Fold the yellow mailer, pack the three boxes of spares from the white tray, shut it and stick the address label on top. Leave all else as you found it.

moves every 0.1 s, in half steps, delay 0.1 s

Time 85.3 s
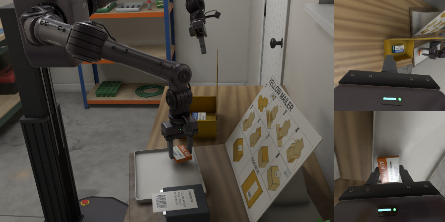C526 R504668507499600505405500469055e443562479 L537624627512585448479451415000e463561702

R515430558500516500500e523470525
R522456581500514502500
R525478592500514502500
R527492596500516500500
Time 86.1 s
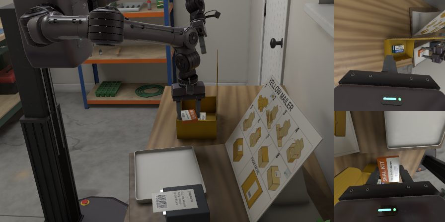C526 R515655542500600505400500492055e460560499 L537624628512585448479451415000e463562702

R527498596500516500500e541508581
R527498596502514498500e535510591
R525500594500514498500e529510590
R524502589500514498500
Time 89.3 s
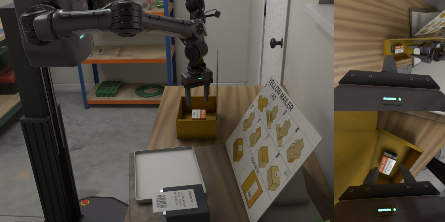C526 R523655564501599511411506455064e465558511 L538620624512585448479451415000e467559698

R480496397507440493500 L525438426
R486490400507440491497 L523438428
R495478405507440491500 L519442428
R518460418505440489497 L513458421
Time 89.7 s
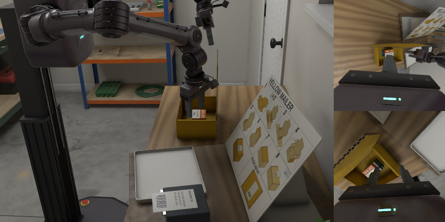C526 R520653541501598517441515421058e456553496 L544607607512585448479452415000e475553685

R540446432505442489500 L508476412
R553438442505442489497e511486524 L503496408
R556436450505442489500e522500535 L499510411
R547446463505452489500e524500539 L495514427
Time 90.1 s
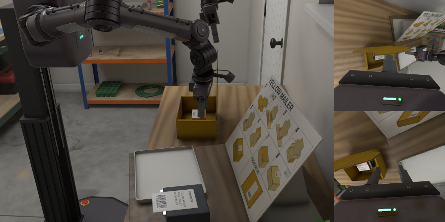C526 R529641526501597522482522404052e457549498 L546603588512585449479452415000e481551671

R533460474503464490500e524504539 L493510445
R514476488501480494500e519508530 L493504473
Re512510518
R496498502
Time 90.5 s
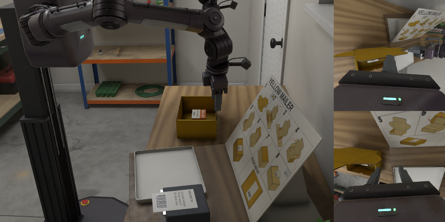C526 R536634521501597525505525403052e459549502 L545606577512585449479452415000e482552666

hold
hold
hold
R494500501
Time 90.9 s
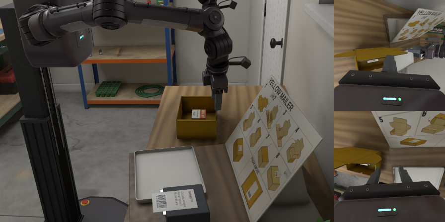C526 R536634521501597525505525403052e459549502 L545605578512585448479452415000e482552666

R492500501
hold
hold
L498500502
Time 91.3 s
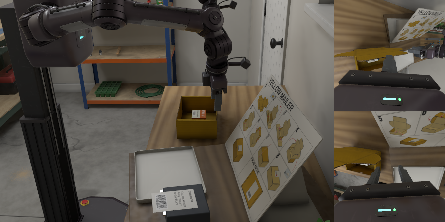C526 R536634521501597525505524403052e459549501 L545605578512585448479452415000e482552666

R496500502
R496500502500492498496 L498504502
R496500502499478494500 L500512500
R496498502499468492494 L500518500
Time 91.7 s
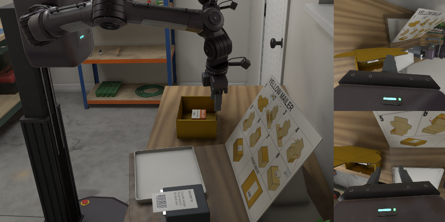C526 R536635521501597524513524404052e459548501 L546607578512585448479452415000e482553666

R496498502499464490500 L492516501
R496498502499464490500e505506507 L485512504
R496498502499466490500 L481512504
R496500502501466490500 L477516505
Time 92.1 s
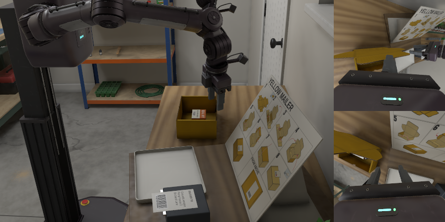C526 R536634521502597524540521411046e458548501 L544609578513584448478451415000e482554668

R498498502499464490496e507508509 L469518506
R498500500499464492494 L459522507
R498500502499466492500e507510509 L447528508502500502500
R500498502499466490500 L441540509e490516533
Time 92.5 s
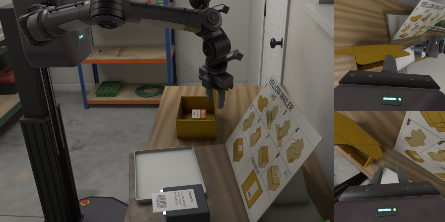C526 R535634521502597524564517425040e459548501 L535610579513584447478451416000e480556674

R500500500499466490500 L439554509
R500500500499464490496 L445566507
R500502500499464492500e503506504 L459568507
R500500500499466492500 L471556505
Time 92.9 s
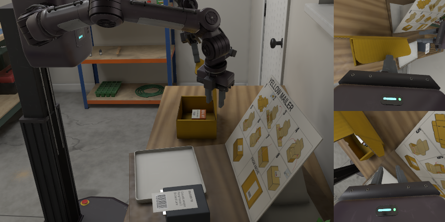C526 R536634521503597524583511445036e458548501 L524621580512585448479451415000e478561681

R496498500499466490500 L477548503
R494496501499466490496e503502504 L492518503
R494496501499466490500 L510468499
R496498502499466490500e507508507 L534432498
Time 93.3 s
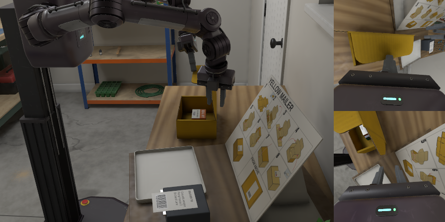C526 R536634521504597524595504469032e457547500 L523623581512585448479451415000e478563682

R498500500499464490500 L551420494
R499500508499472494500 L547436512505512495510
R501494524 L527466544512534483507
R501490538 L512488568517548478510
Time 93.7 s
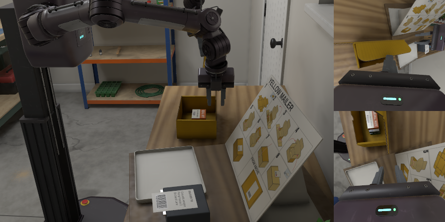C526 R537634523503597524599500488032e458547501 L533611584511586451466457417000e479554677

R501488542 L511500576517552478500
R503490541 L516510572517554478512
R504492537 L522520565517556480500
R503494527 L527524560517556480505
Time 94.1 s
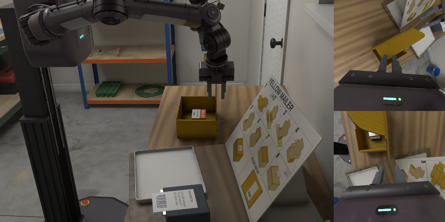C526 R538632532504597524599500487032e460546505 L537613599506591458429475434013e477550679

R501496512 L527526558516556482500
L525528557516558484505
L526530555514558484500
L525536547514558484504
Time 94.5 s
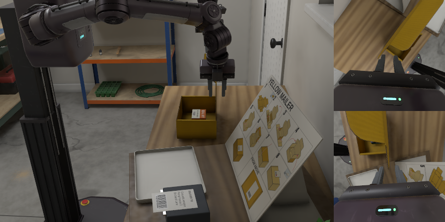C526 R538632533503597524599500487032e460546506 L544619612502594467405491469023e478547675

L522550531514560486500
R496500500 L519554512511554489503
L510546499509542493500
L503528494505526495500
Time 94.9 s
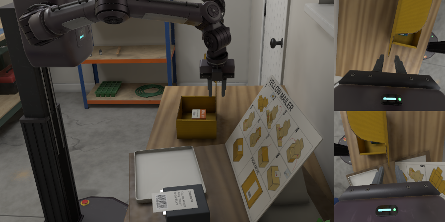C526 R539632533504597524599500487032e460546506 L549630616498597475400500507030e481548666

L498510496502512496500
L494502501
hold
hold
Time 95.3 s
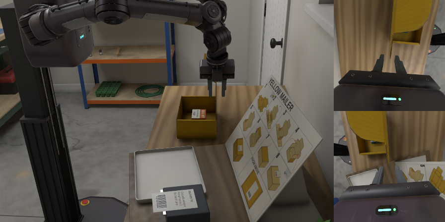C526 R538632533504597524599499487032e460546505 L549632615498597476401502513030e482548665

hold
hold
hold
hold
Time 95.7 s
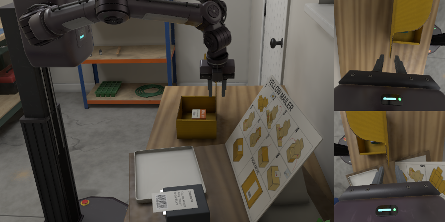C526 R538632533503597524599500487032e460546506 L549632615498597476401501513030e482548665

R493520507500500496494 L491522495500500498496
R490544513499500494480 L489544491500500496482
R492552513 L491550489
R497540512500502498475 L495542489498498500477
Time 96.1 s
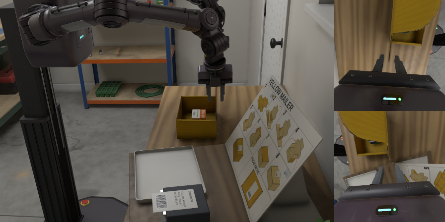C526 R538639535506597523599497487032e460550504 L548639614500597476401503513030e482552665

R493524507500512500500 L493524493498488500500
R485506504500524500468 L484506498500476500485
R475498507502540500500 L476498501498460500500e492504529
R471496509502554498500 L470498500498446500500
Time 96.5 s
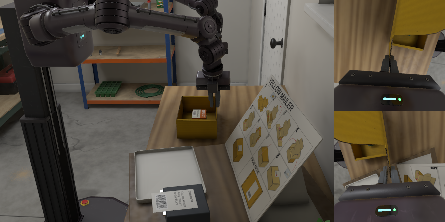C526 R536643537510597523595497470003e458552499 L546643613504597475400503495002e481554671

R470498513502564498500 L466498494498436500500
R472498517502572500500 L467500490498430500500
R473500523502576500500 L468500484498424502500
R475500527502576500500 L470500480498422502500
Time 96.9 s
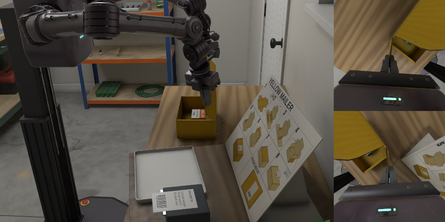C526 R530643540521597515567497426002e454555491 L539643611516596479416502445002e479557679

R478500530502578500500 L473500475498422502500
R482500532502578500500 L475500473498424502500
R488500533502574500500 L479500471498426500500
R492500531502568500500 L483500472498432500500e518500450
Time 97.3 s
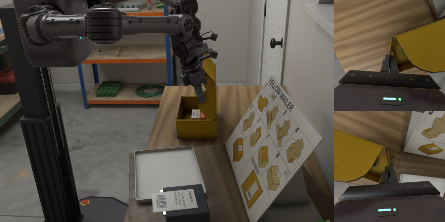C526 R526643547527596503515499401002e457558495 L534643605525596490460501408002e481560675

R497498526502556502500e529502546 L491498473500444502500e517498446
R498498520502542500500 L494498479500458500500
R488508513498524482500 L485508490496476483500
R473518509496508463500 L472520501494492463500
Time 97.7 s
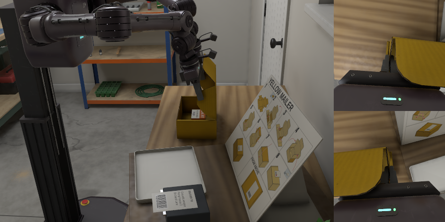C526 R526644551531595494482500402002e460559500 L533644601532595497492500400002e483560669

R461528505494500451500 L461528505494500451500
R461536505493498445500 L461536503495502445500
R469542506493498441500 L468542502493500441500
R475544507493498443500e502534502 L474546499493500443500e502534496
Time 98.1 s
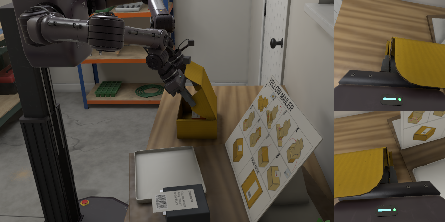C526 R519651553566574490482502402002e456566493 L525651602567574493492498400002e480567676

R481540506494500451500e517516522 L480540498494502451500
R485530504496500463511e528496538 L484532500496502463500
R492514501496498479500e518488532 L492516501498502480500
Re509492513 L496506502e503498490
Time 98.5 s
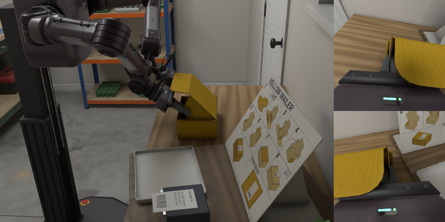C526 R516658553585552487483504402009e460567498 L522658602585552490491496401002e483567669

Le499504506
R496496502
R477486503
R459476505498498500500
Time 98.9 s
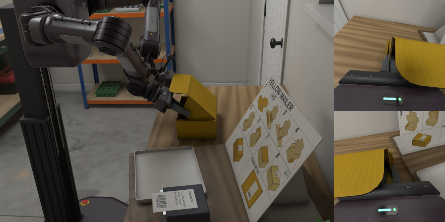C526 R514657553585552488483504401013e459567497 L522658602585552490490496401002e482567670

R451470504
R452470500500498502497
R456472481511496507500e474450465
R458474461523494513500e471380472
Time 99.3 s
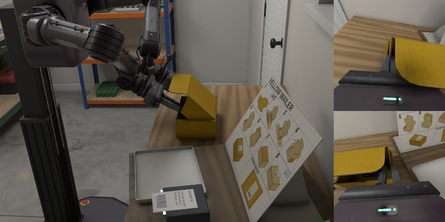C526 R504651552583554491486506401013e453565489 L522658602585552490490496401002e482567670

R466458462530494516496e434378450
R476432483536494520500e391436414
R483416508542492523500e372492404
R489416521542490523500e384522424
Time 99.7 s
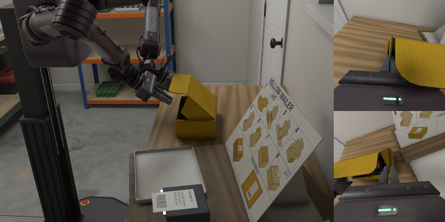C526 R498638549575565512488530405007e432550474 L522658602585552490490496401002e483567670

R497428538534492520500e440526463
R508456569520494515500e527510511
R519482595511496509493e589488551
R526498604505498505500e608478575
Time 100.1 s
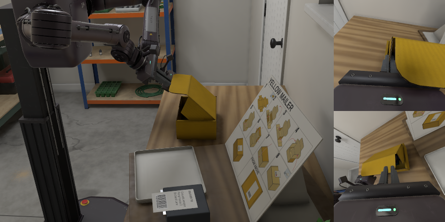C526 R500627562566570528488546412007e433551474 L522658602585552490490496401002e482567670

R527504594e597486580
R522510571e572494569
R514516552
R500526536
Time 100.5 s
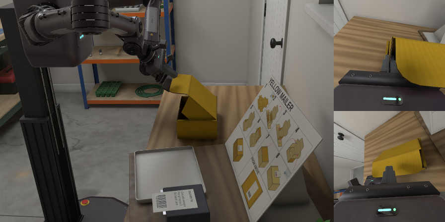C526 R505630578566570528488547412000e450549489 L522658602585551490490496401002e483567670

R491528525 L498498500500498500511
R492516513
hold
hold
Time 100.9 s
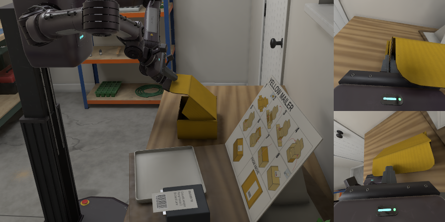C526 R505634582566570528488547412000e454552493 L522658602585552491491497400002e482568671

hold
hold
L490494501
L469482504502502500500
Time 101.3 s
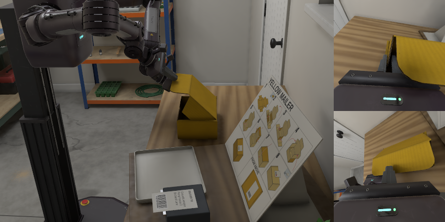C526 R505634582566570528488547412000e454552493 L522658602585552491491496400013e482568671

L453472506
L451470506
L462476514498502504503
L482488534490504513500
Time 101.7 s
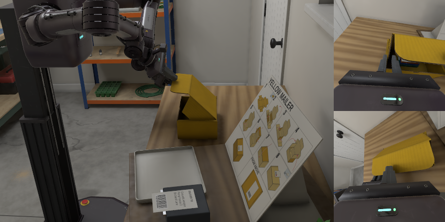C526 R505634582566570528488547412000e454552493 L512652605584553489490496401013e479571679

L500496554483506522500e481376528
L511494556478506530497e446414578
L526486533477512542500e422484614
L546482516480516552493e428516596
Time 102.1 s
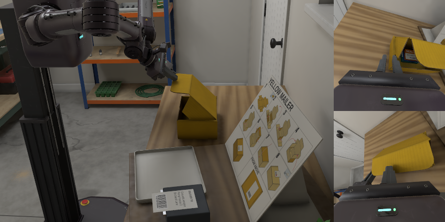C526 R505634582566570528488547412000e454552493 L515651614569568476486479403016e469554694

L570478506485516559500e471518537
L581482494489514559494e516508484
L580488475497514556500e554500436
L569492460502516551500e573492398
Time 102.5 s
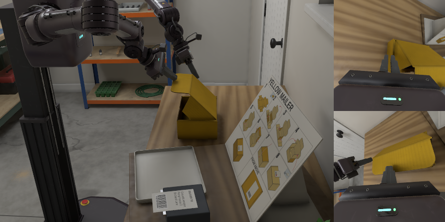C526 R505634582566570528488547412000e454552493 L533648613532588464488467407007e470556694

L556492438504512537500
L542494418503508525500
L520500404501504510500
R494500499 L502506396500500498493
